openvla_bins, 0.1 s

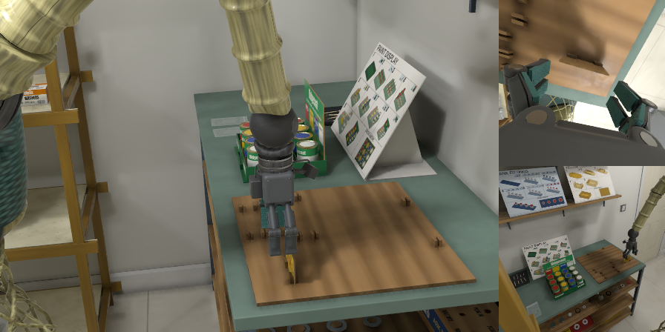R 56 138 1346, 5 93 37, 11 37 -92, 104. Base. Camera 1574, -5 -93 -37

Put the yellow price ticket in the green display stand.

129 134 131 128 128 127 236 128 128 128
